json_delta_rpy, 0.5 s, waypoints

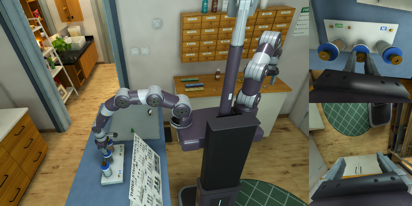R 298 -420 427, 0 0 -100, 0 100 0, 94. L 115 705 150, 0 -1 -100, -99 13 0, 27. Base. Camera -720 404 1111, 81 -5 -59, -10 -99 -6

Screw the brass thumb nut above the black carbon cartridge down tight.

{"right": {"position": {"x": 0.7, "y": 0.5, "z": 0.1}, "rotation": {"roll": 0.2, "pitch": -0.4, "yaw": 0.0}}, "left": {"position": {"x": 0.5, "y": 1.7, "z": 0.8}, "rotation": {"roll": 0.4, "pitch": -0.2, "yaw": -60.0}, "grip": 0.24}, "base": {"forward": -0.2, "left": 0.2, "turn_left": 0.0}}
